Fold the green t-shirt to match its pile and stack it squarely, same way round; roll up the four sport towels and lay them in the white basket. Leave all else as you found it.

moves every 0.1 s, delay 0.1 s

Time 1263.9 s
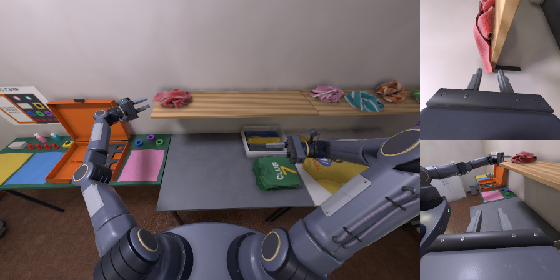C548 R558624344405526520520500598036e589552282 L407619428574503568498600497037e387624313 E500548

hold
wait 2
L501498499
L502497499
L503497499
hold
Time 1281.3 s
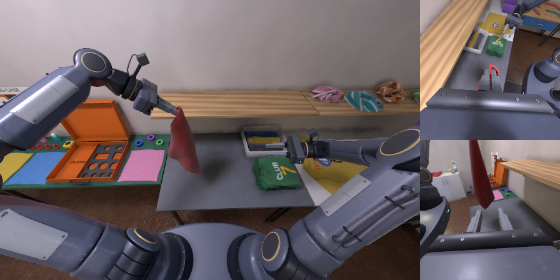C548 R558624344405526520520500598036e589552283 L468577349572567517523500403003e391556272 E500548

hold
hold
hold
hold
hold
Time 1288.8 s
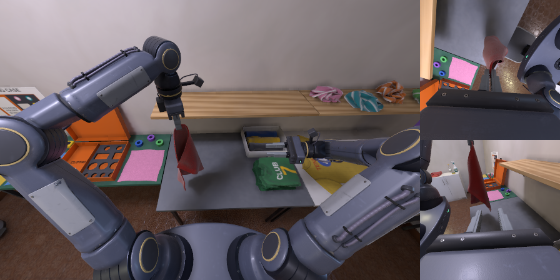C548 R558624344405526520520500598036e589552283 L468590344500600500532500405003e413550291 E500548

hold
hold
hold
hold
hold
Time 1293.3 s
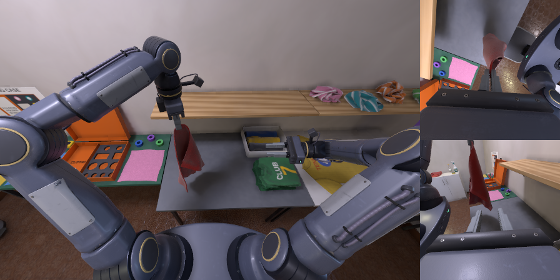C548 R558624344405526520520500598036e589552283 L468590344500600500532500405003e413550291 E500548

hold
hold
hold
hold
hold
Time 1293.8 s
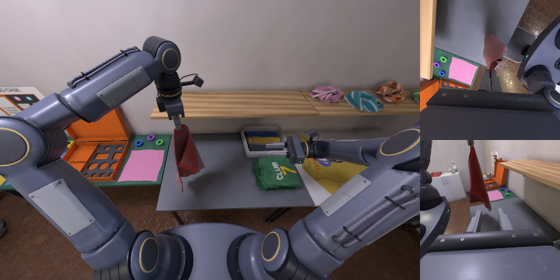C548 R558624344405526520520500598036e589552283 L468590344500600500532500405003e413550291 E500548

hold
hold
hold
hold
hold
hold
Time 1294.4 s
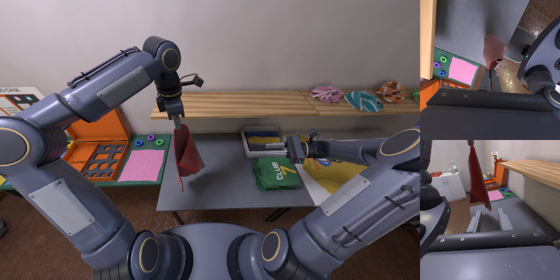C548 R558624344405526520520500598036e589552283 L468590344500600500532500405003e413550291 E500548

hold
hold
hold
hold
hold
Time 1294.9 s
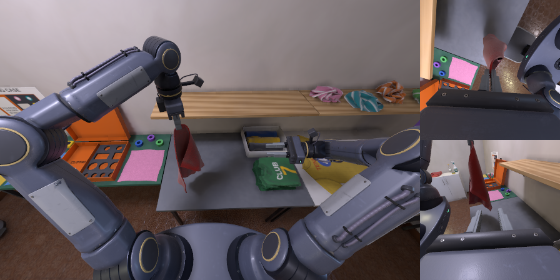C548 R558624344405526520520500598036e589552283 L468590344500600500532500405003e413550291 E500548

hold
hold
hold
hold
hold
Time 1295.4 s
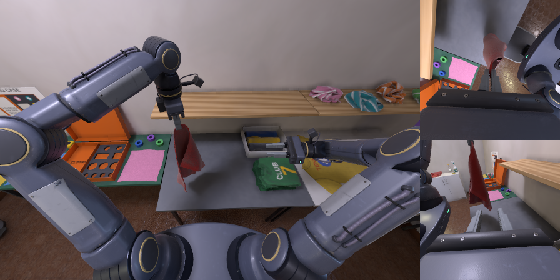C548 R558624344405526520520500598036e589552283 L468590344500600500532500405003e413550291 E500548

hold
hold
hold
hold
hold
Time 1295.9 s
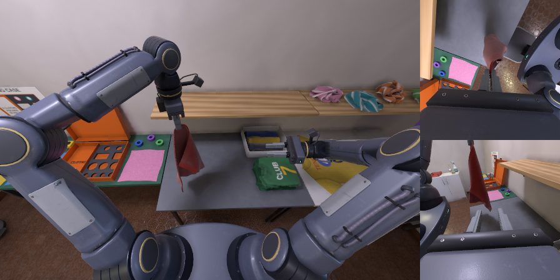C548 R558624344405526520520500598036e589552283 L468590344500600500532500405003e413550291 E500548

hold
L497500499499501502500
L494500500499501505500
L491501501498502509500
L488501501497503511500
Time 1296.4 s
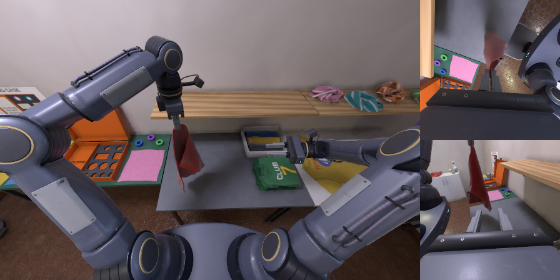C548 R558624344405526520520500598036e589552283 L466590344492600498530501405003e415551293 E500548

L488501501497504512500e512498507
L488501501497504512500e515495503
L488501501497504513500e516496502
L487500502498503513500e516496501
L488500502498503512500e518493498
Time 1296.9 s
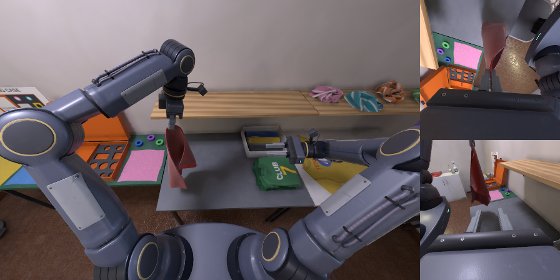C548 R558624344405526520520500598036e589552283 L459591346469595494524502403003e422549295 E500548

L488500502497504512500e520490494
L487500501497504512500e522490494
L488500501497504512500e520492494
L488500502497504512500e520494496
L488499502498503512500e518496498
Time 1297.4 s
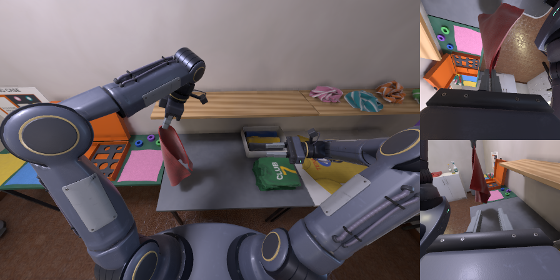C548 R558624344405526520520500598036e589552283 L453592347448585492516500401003e433544292 E500548

L490499501498503510500e514498499
L493499500498502507500e510499499
hold
hold
hold
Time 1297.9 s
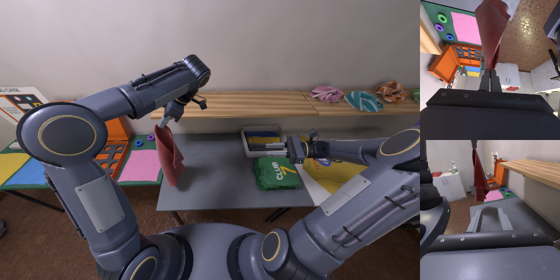C548 R558624344405526520520500598036e589552283 L450591348439579491514500401003e437543291 E500548

hold
L498500499
L498501500
hold
hold
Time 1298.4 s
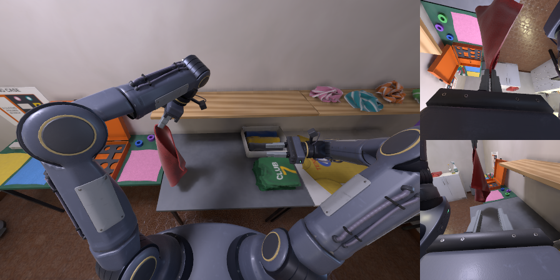C548 R558624344405526520520500598036e589552283 L450592348439579491514499401003e437544291 E500548

hold
hold
hold
hold
hold
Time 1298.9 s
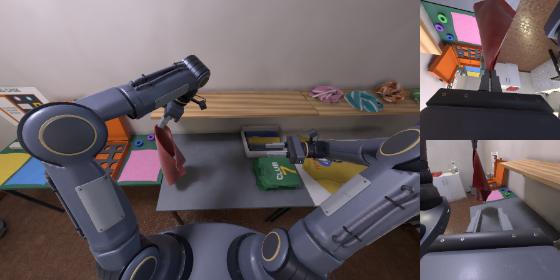C548 R558624344405526520520500598036e589552283 L450592348439579491514500401003e437543291 E500548

hold
hold
hold
hold
hold
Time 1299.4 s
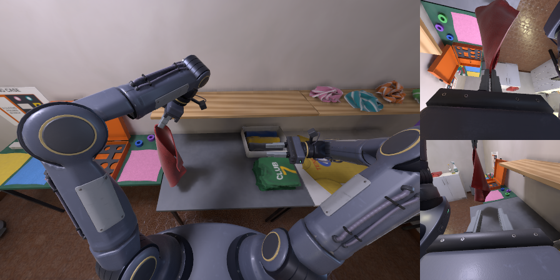C548 R558624344405526520520500598036e589552283 L450592348439579491514500401003e437543291 E500548

hold
hold
hold
hold
hold
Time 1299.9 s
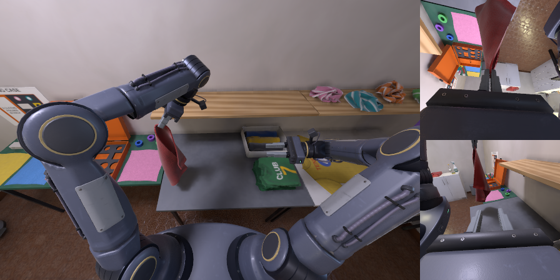C548 R558624344405526520520500598036e589552283 L450592348439579491514500401003e437543291 E500548

hold
hold
hold
hold
hold
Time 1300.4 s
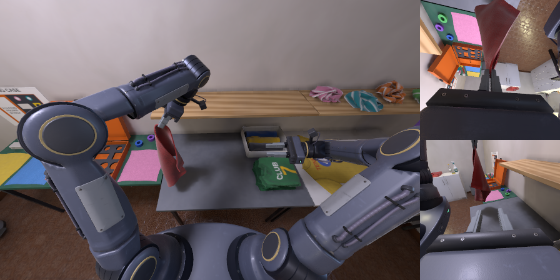C548 R558624344405526520520500598036e589552283 L450592348439579491514500401003e437543291 E500548

hold
hold
hold
hold
hold
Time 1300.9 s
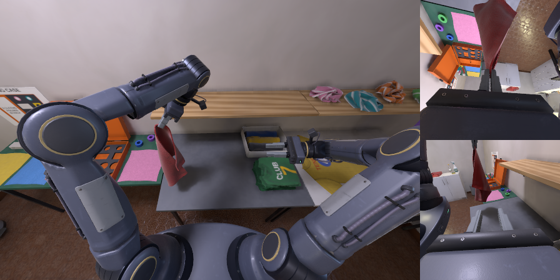C548 R558624344405526520520500598036e589552283 L450592348439579491514500401003e437543291 E500548

hold
hold
hold
hold
hold
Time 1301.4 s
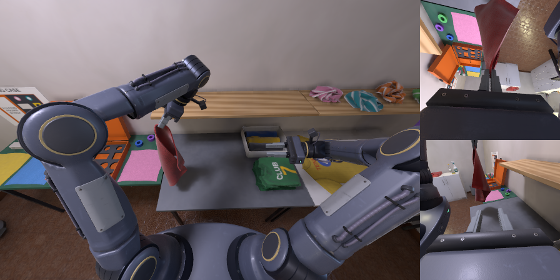C548 R558624344405526520520500598036e589552283 L450592348439579491514500401003e437543291 E500548

hold
hold
hold
hold
hold
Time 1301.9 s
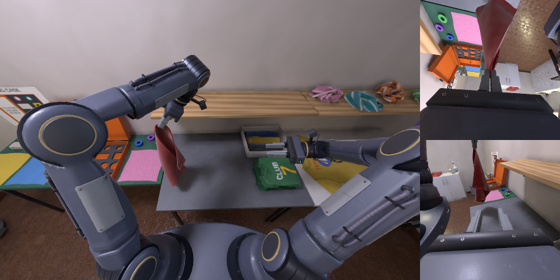C548 R558624344405526520520500598036e589552283 L450592348439579491514500401003e437543291 E500548

hold
hold
hold
hold
hold
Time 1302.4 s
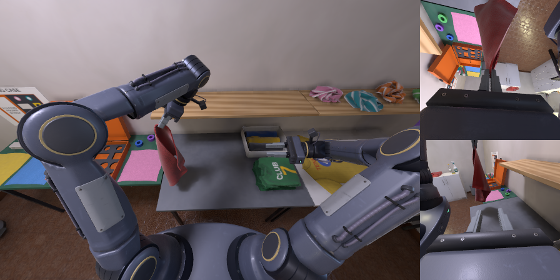C548 R558624344405526520520500598036e589552283 L450592348439579491514500401003e437543291 E500548

hold
hold
hold
hold
hold
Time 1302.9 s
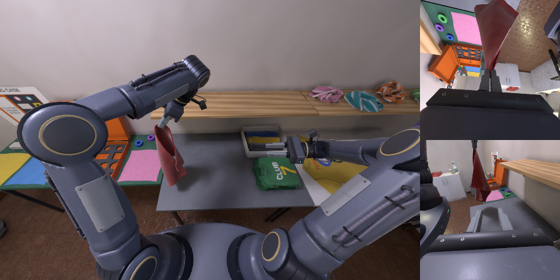C548 R558624344405526520520500598036e589552283 L450592348439579491514500401003e437543291 E500548

hold
hold
hold
hold
hold
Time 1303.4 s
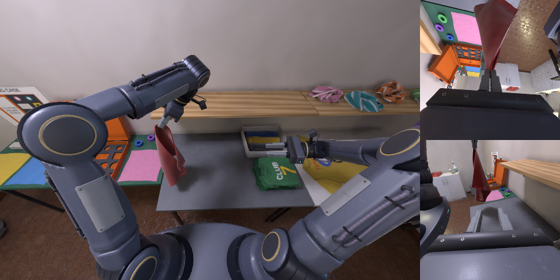C548 R558624344405526520520500598036e589552283 L450592348439579491514500401003e437543291 E500548

hold
hold
hold
hold
hold
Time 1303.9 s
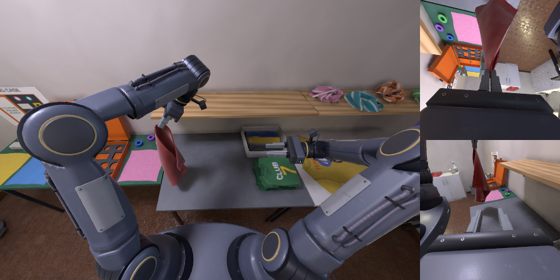C548 R558624344405526520520500598036e589552283 L450592348439579491514500401003e437543291 E500548

hold
hold
hold
hold
hold
